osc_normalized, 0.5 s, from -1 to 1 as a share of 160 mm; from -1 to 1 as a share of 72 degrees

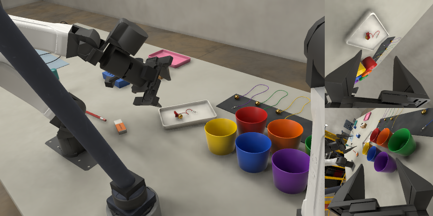R 252 -264 116, 42 84 -34, 57 -54 -62, 75. L 289 180 96, 66 -34 -67, 74 14 66, 75. Camera -243 -375 500, 59 63 -51, 67 -73 -12

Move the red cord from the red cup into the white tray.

[0.000, 0.000, 0.000, 0.000, 0.000, 0.000, -1.00, -0.083, 0.053, 0.179, 0.005, 0.005, 0.001, -1.00]
